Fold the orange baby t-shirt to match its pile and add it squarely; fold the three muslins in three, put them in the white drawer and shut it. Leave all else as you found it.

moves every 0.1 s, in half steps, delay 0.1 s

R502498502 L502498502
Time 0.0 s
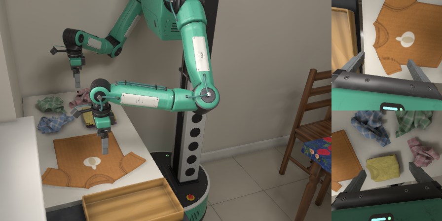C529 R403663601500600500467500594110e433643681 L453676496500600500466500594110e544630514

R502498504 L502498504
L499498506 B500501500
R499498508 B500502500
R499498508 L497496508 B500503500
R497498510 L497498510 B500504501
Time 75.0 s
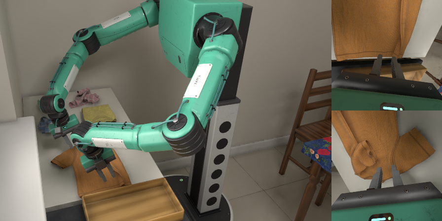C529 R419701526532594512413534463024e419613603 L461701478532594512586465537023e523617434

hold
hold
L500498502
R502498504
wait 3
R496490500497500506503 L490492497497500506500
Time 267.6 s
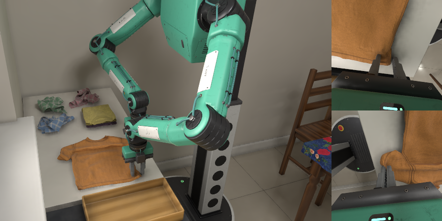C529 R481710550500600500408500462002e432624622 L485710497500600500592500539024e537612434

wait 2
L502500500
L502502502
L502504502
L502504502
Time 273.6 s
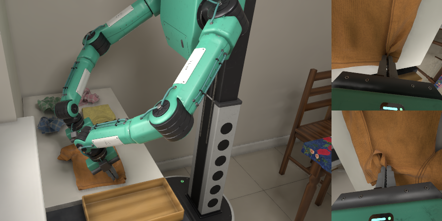C529 R434708535540591514417542464002e429615607 L465709488540590515583457536003e514612443

hold
hold
R502498502500500500512 L498496502500500500510
R500498500 L496494500498500502509
hold
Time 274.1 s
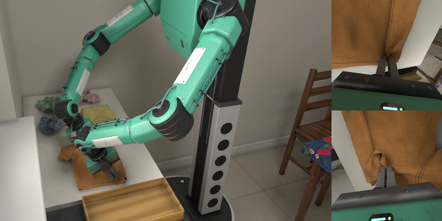C529 R434708535540591514417542464013e429615607 L465709488540590515583457536013e514612443

L498498500
R492498499498500502500 L492498499
R482498496498500504500 L484498496500500504500
R477498493498500504500 L481498494
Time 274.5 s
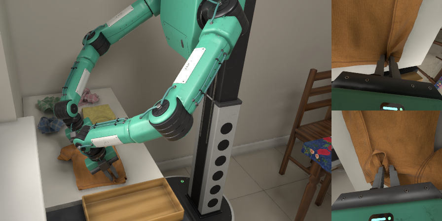C529 R433708534539591514417542464014e429615607 L463709488540591514583458536012e513612443

R477498491498500504500 L481500494497500506500
R479498493498500504500 L480500496
R479496493499500506503 L481498494497500506504
R480488496497500508500 L483488494497500508500
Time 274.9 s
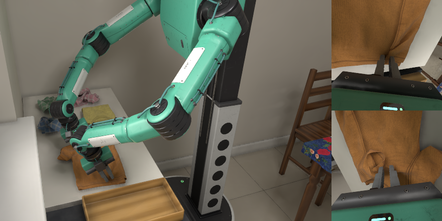C529 R428708533537592513415539464014e429614605 L459709486536592513585461537012e512612444

R482478496497500510504 L485478494497500510504
R484472496497500512500 L485472494497500510500
R487470494495500511503e483476506 L484470496497500510504
R486472496495500509500 L485472494495500511500
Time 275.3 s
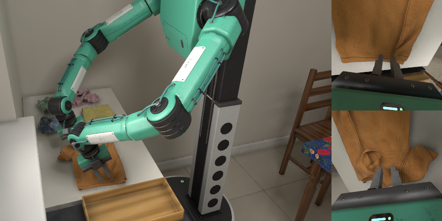C529 R424705531531594511413533463021e427612606 L455706485531595511587467537020e512609442

R484474498497500510500 L487474494495500509500
R492484499 L492484499497500506500
hold
hold
